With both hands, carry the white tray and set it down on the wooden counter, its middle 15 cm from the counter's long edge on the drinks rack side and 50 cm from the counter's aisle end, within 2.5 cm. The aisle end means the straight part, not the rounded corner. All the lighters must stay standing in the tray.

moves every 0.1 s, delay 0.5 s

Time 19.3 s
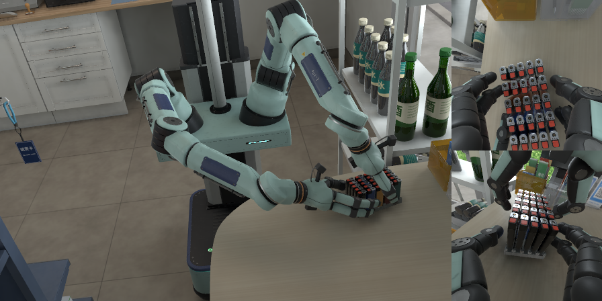C534 R563723499590537523530486406102t500440677i515570678m485559679e433681540 L582718504541590515517509402102t500560677i515430678m485442678e528617569

R482486496i500497500 L492477497
R490493498i500497500 L496488498i500502500
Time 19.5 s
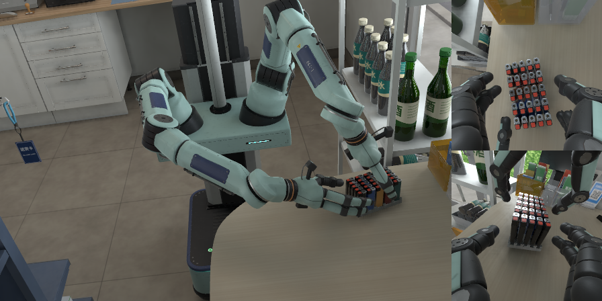C534 R556719498590537523530485406116t500432676i515577678m485566678e427677539 L579710503541590515517509402117t500568677i515423678m485434679e527614571

R496497499i500497500 L499496499i500503500
Ri500497500 L500499500500500500500
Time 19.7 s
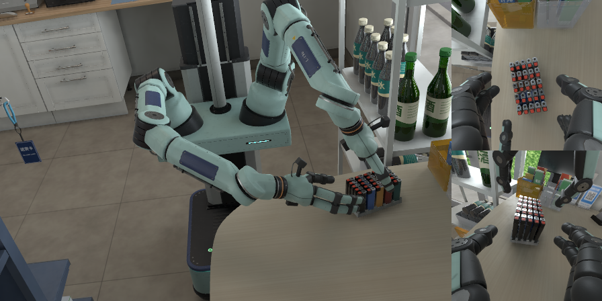C534 R550714496590537523530486406121t500430677i515578678m485569678e421674538 L576701501541590515517509402122t500570677i515421678m485431678e525613573

Ri500497500 Li500503500
Ri500497500 Li500503500
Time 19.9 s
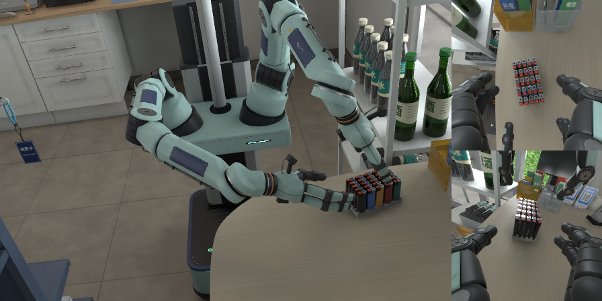C534 R544709495590537523530485406121t500430676i515577678m485569678e417671538 L573693501541590515517508402121t500571677i515423678m485431678e524612575

R504503501t500502500m500497500 L501506501t500498500m500503500
R510509502t500504500i500495500m500495500 L505516502t500497500i500504500m500504500
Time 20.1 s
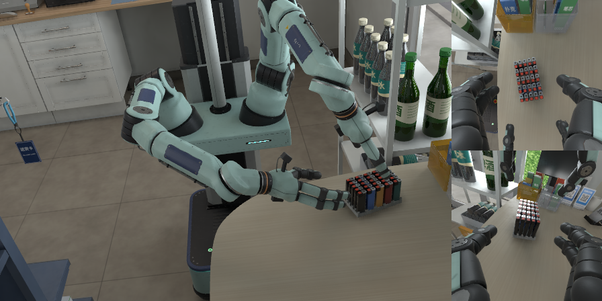C534 R542708494590538523530485406120t500430676i515575678m485569678e415669539 L573690500541590515517509402121t500571677i515424678m485431678e523611575

R516516503500499500500i500492500m500495500 L509526503t500497500i500507500m500504500
R520520504t500503500i500495500m500495500 L512534505t500497500i500509500m500504500
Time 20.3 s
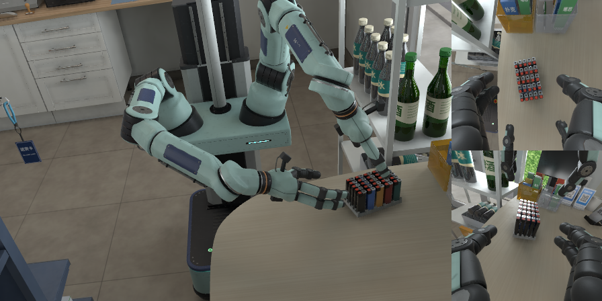C534 R541707494590537523530486406119t500430676i515574678m485569678e415669539 L573690500541590515517509402120t500571677i515426678m485431678e523611575

R522523504500499500500i500495500 L512538506i500504500m500504500
R522523505499499500500t500502500i500496500 L512538505t500498500i500504500m500504500
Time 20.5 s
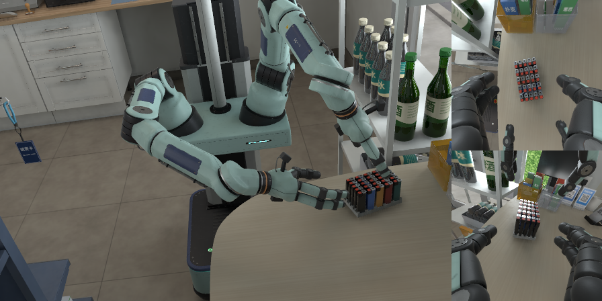C534 R541707494590537523530486406118t500429676i515572678m485569678e415669539 L573690500541590515517509402119t500571677i515428678m485431678e523611575

R522522505t500503500 L513538505t500497500
R524520505500500500500t500499500i500499500m500499500 L514537506t500497500m500501500
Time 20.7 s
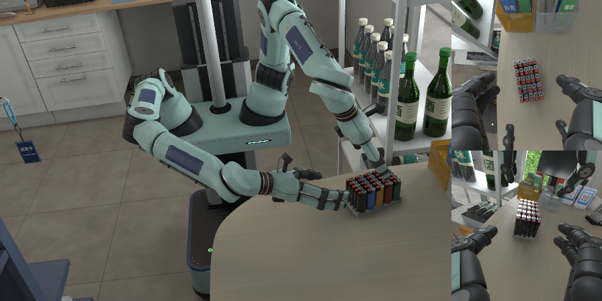C534 R543709494590537523530486406114t500431676i515570678m485567678e417670538 L573693501541590515517509402116t500569677i515429678m485433678e524612574

R523517505t500503500i500497500m500496500 L513534506t500499500m500501500
R520514505t500501500i500499500m500499500 L511528505t500496500i500504500m500505500
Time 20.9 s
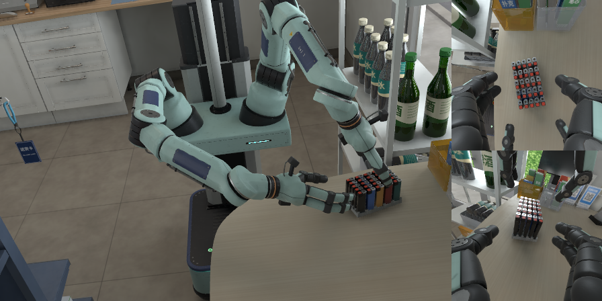C534 R547713495589538524531486406109t500433676i515565678m485564678e421674538 L576700502541590515517509402110t500568677i515435678m485435678e525613573

R514509504t500502500i500499500m500499500 L509521503t500498500i500501500m500500499
R509505503i500501500m500501500 L505513502t500497500i500502500m500501500
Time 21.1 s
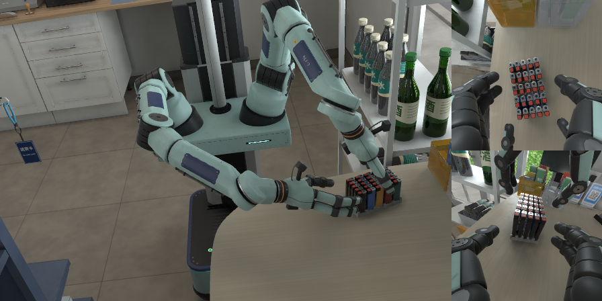C534 R552719496589538525532486407106t500434676i515563678m485562678e426677538 L579708503541590516517509402107t500567677i515437678m485438678e526614571

R505502502 L503506501t500501500i500499500m500498500
R503501501 L501502501
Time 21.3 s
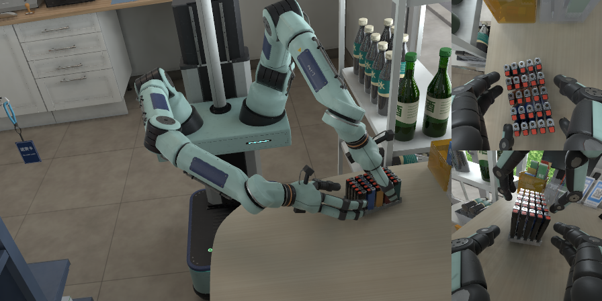C534 R557723497589538525533485407104t500435676i515562678m485562678e431681539 L582717504541590516517509402104t500565677i515438678m485439678e527617569

Lt500501500
R500500500 Li500499500m500499500
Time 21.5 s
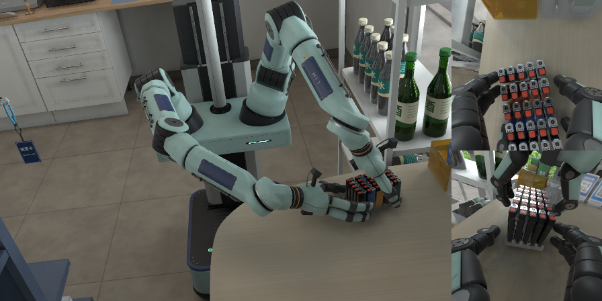C534 R562726498589538526533486407101t500436676i515561678m485560678e436684540 L584723505541590516517509402102t500564677i515439678m485440678e528619567

hold
Lt500497500m500516500
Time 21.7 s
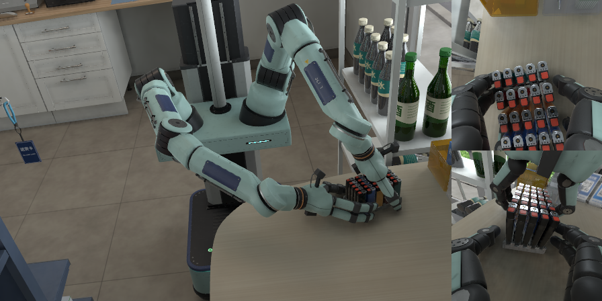C534 R564727499589538525533486407101t500437676i515561678m485560678e438685541 L586726505541590515517509402100t500562677i515440678m485440678e528620566

Lt500480500m500516500
Lt500479500m500515500
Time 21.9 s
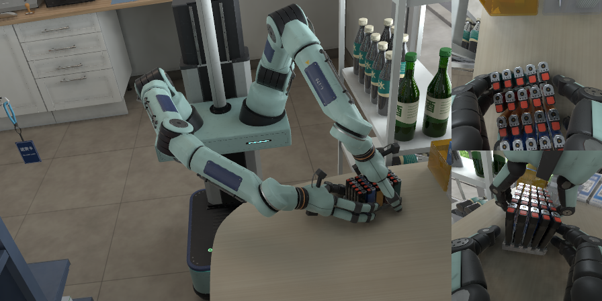C534 R564728499589538525532486407101t500437676i515561678m485560678e438685541 L586727505541590515517509402100t500563677i515440678m485440678e529620566

Lm500509500
Lt500492499m500513499
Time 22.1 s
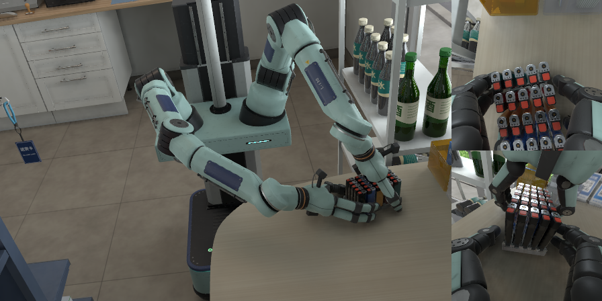C534 R565728499589538525532486407101t500437676i515561678m485560678e439685541 L586727505541590515517509402101t500563677i515440678m485439678e529620566

Lm500515498
hold
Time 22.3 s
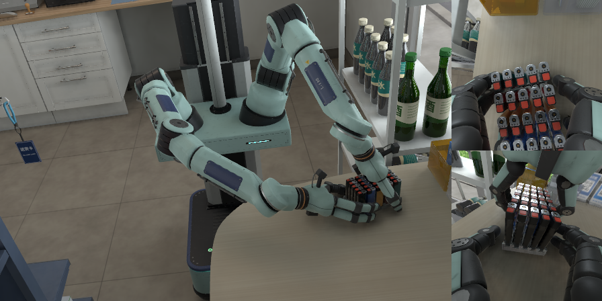C534 R565728499589538525532486407101t500437676i515561678m485560678e438685541 L586727505541590515517509402095t500561677i515439678m485447678e529620566

hold
hold
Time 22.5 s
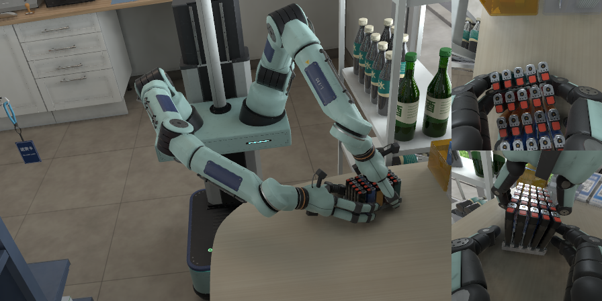C534 R565728499589538525532486407101t500437676i515561678m485560678e438685541 L586727505541590515517509402081t500549677i515439678m485452678e529620566

Lm500513499
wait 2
Rt500515500m500484500
hold
Rm500485500
Rt500505500m500491500
Rt500508500m500489500
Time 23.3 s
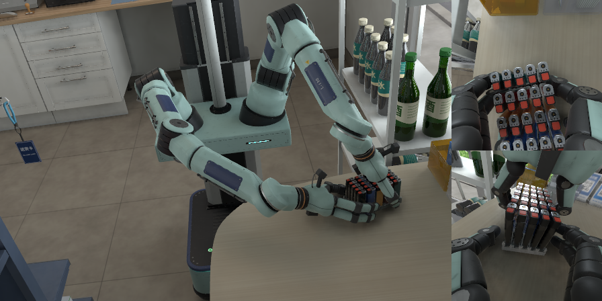C534 R565728499589538525532486407101t500437676i515561678m485560678e438685541 L586727506541590515517509402080t500549677i515439678m485453678e529620566

Rt500512499m500486499
Rt500515498m500485498
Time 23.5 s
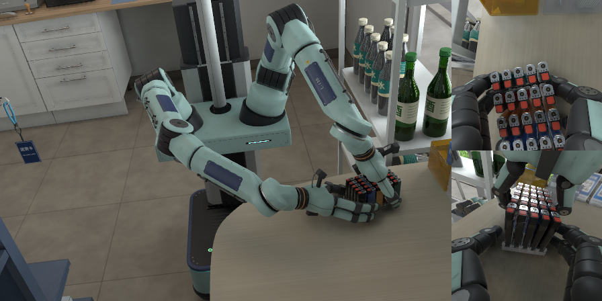C534 R565728499589538525532486407089t500445677i515561678m485553678e438685541 L586727506541590515517509402080t500549677i515439678m485453678e529620566

Rt500516497
Rt500517497
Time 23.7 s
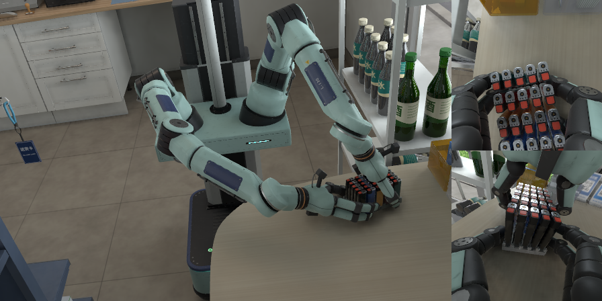C534 R565728499589538525532485407082t500449677i515561678m485547678e438685541 L586727506541590515517509402080t500549677i515439678m485453678e529620566

Rt500517497
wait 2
R500497500 L500498500
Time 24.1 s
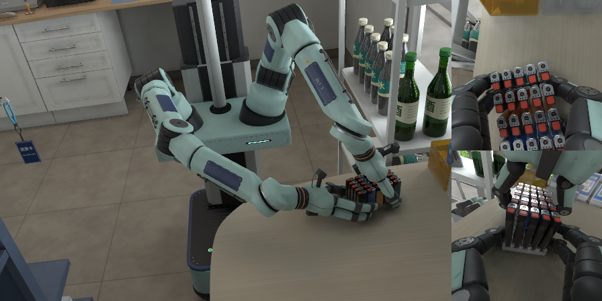C534 R564728499589538525533485407080t500451677i515561678m485546679e438685541 L586727506541590515517509402080t500549677i515439678m485453678e529620566

R501495500 L501496500500500500500
R503494501 L503494501
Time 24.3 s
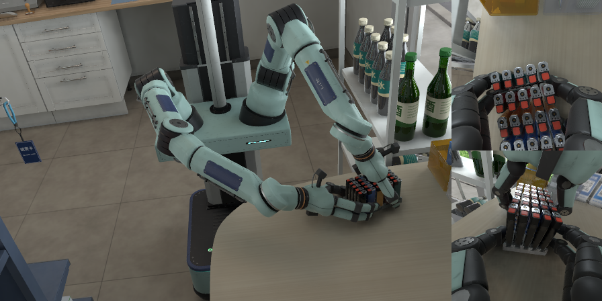C534 R565728499589538525533485407079t500452676i515561678m485547679e438685541 L586727505541590515517509402080t500549677i515439678m485453678e529620566

R506494502 L506494502
R509496502 L509496502
R510498502 L511498502
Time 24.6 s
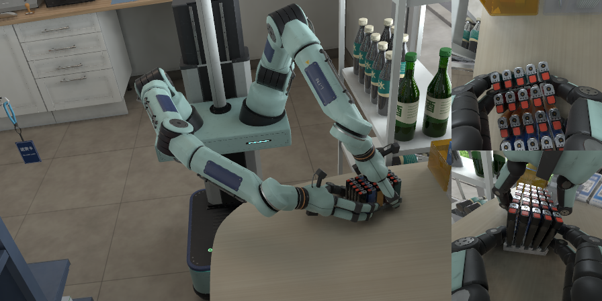C534 R565728499589538525533485407079t500453676i515561678m485548679e438685541 L586727505541590515517509402080t500549677i515439678m485453679e529620566

R510501502 L510500502
R508502502 L508501502
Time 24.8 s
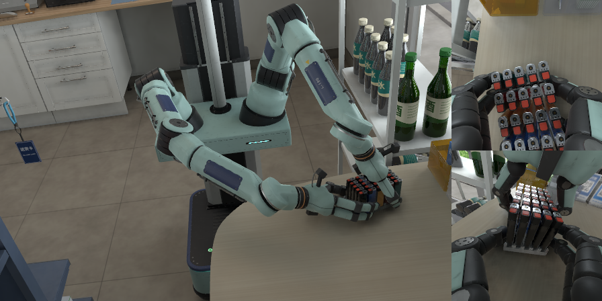C534 R565727499589538525532485407079t500453676i515561678m485548679e438684541 L586726505541590515517509402081t500549677i515439678m485454679e529620566

R505503501 L505503502
R503503501 L503503501
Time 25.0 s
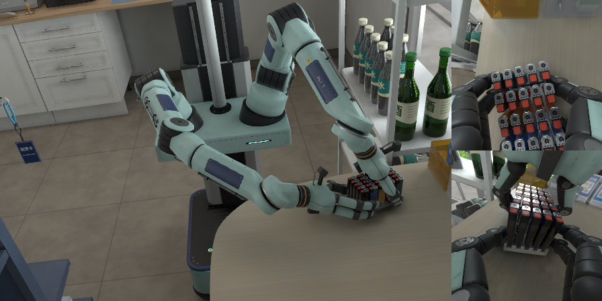C534 R566726499589538525533485407079t500453676i515561678m485548679e440684541 L587725506541590515517509402081t500549677i515439678m485454679e529619567

R501503500 L501503501
R500502500 L500502500
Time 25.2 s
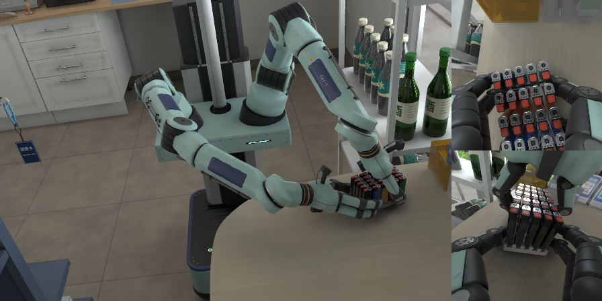C534 R568726500589538525533486407079t500453676i515561678m485548679e442684542 L590725506541590515517509402081t500549677i515439678m485454679e530619567

hold
hold
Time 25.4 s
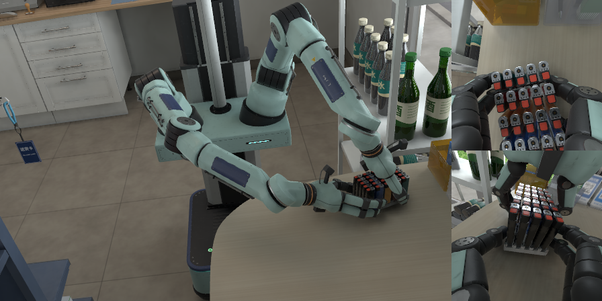C534 R570726500589538525533486407079t500453676i515561678m485549679e444685543 L591725506541590515517509402081t500549677i515439678m485454679e531619567

Rt500499501m500487499 Lt500494499m500509499
Rt500499500m500495500 Lt500498500m500503500
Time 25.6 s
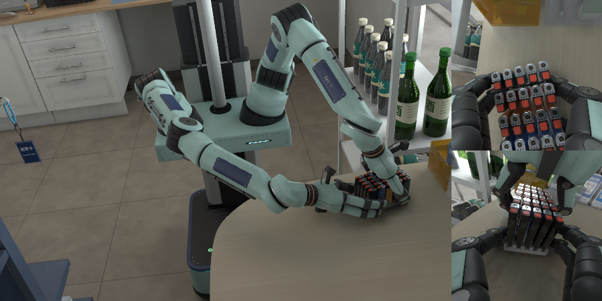C534 R571727500589538525533486407079t500453676i515561678m485549679e445686543 L592726507541590515517509402081t500549677i515439678m485454679e532620567

R500498500t500501500m500501500 L500499500t500501500m500499500
R499498500t500502499i500501500 L499497500i500499500
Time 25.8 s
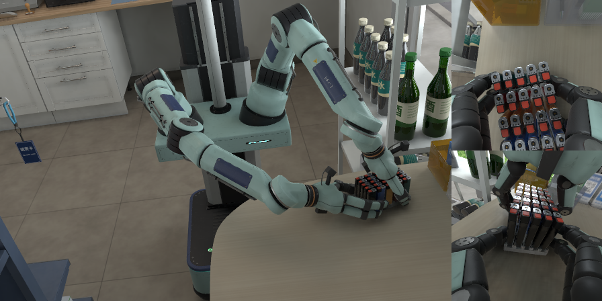C534 R571728500589538525533485407079t500453676i515561678m485549679e445686543 L592727507541590515517509402081t500549677i515439678m485454679e532620566

R495496499i500502500m500502500 L497493500t500501500i500498500
R490495497t500500499m500502500 L495488499t500501500m500499500
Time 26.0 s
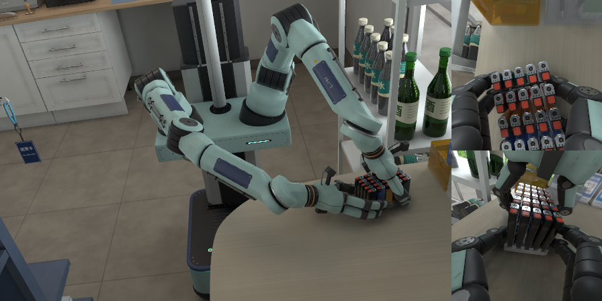C534 R571728500589538525532485407079t500453676i515561678m485549679e445686543 L592727507541590515517509402081t500549677i515439678m485454679e532620566

R484492495t500498500i500504500m500503500 L492482497t500503500i500496500m500497500
R479489495t500492501i500507500m500508500 L490476496t500509500i500493500m500491500
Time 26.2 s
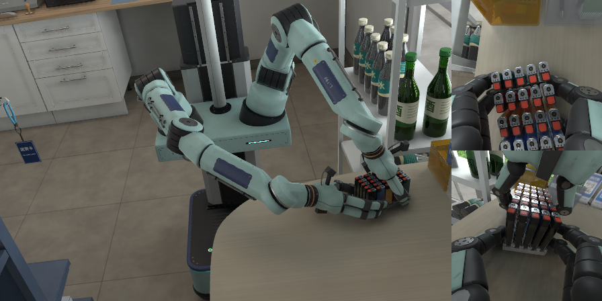C534 R571728500589538525532485407082t500450677i515561678m485548679e445686543 L592727507541590515517509402082t500550677i515439678m485453679e532620566

R474484493t500486501i500509500m500511500 L488469495t500512500i500490500m500486500
R470481492t500485500i500511500m500512499 L486463495t500512500i500489500m500485500
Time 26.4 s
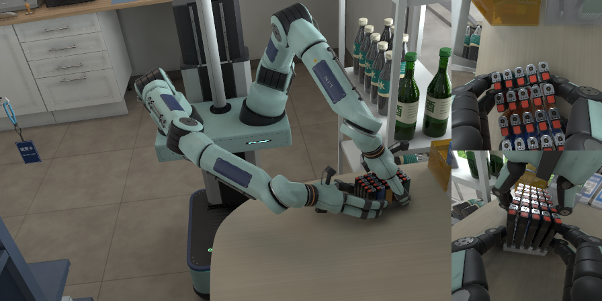C534 R571727500589538525532486407082t500451676i515562678m485550679e445686543 L592726507541590515517509402083t500551677i515439678m485452679e532620567

R469479491t500486500i500511500m500512499 L486461495t500511499i500489499m500487499
R470478491 L487461495i500494499
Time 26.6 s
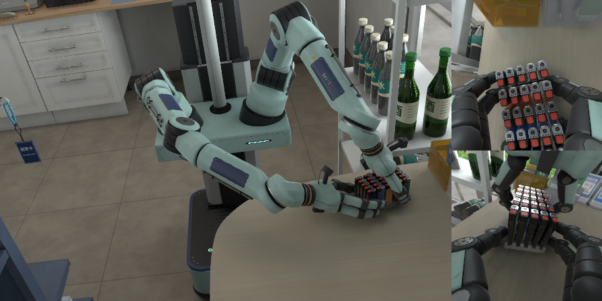C534 R568726499589538525532485406083t500451676i515563678m485550679e443685542 L591723506541590515517509402084t500552677i515438678m485452679e531619567

R471477492i500503500e476489497 L487461495i500498500
R472478492i500499500e478488499 L488462496t500502500i500501500
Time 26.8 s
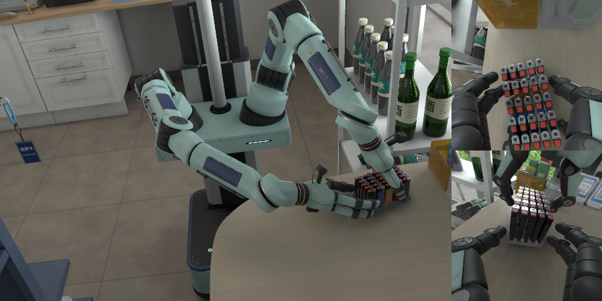C534 R563723498589538525532485406092t500446676i515567678m485555679e438682541 L588718505541590515517509402095t500557677i515433678m485447679e530617569

R478483493i500498500e485489500 L490471497i500502500
R486488496i500497500e491494500 L494482498i500503500
